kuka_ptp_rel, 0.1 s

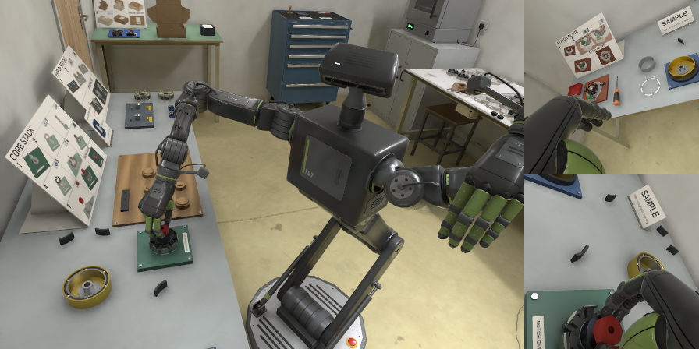R joints 102 60 -108 111 75 -48 31, 499 -213 68, 0 0 -100, 89 46 0, 25, tips 13 27 124, 24 66 125, 7 68 126, -10 42 56, -22 42 51. L joints 31 123 16 98 124 -93 16, 281 404 438, 0 0 -100, -100 0 0, 96, tips 15 12 123, 21 -106 124, 4 -106 125, -13 -107 122, -28 -104 102. Torso joints 350. Base. Camera 804 495 774, -57 -60 -56, -76 65 7

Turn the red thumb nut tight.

R: PTP_REL {A1 -0.40, A2 -1.72, A3 0.62, A4 1.48, A5 -4.87, A6 -6.08, A7 12.21}
R: GRIP(9.7)
L: PTP_REL {A1 -0.04, A2 0.02, A3 0.02, A4 -0.05, A5 0.01, A6 0.00, A7 -0.03}
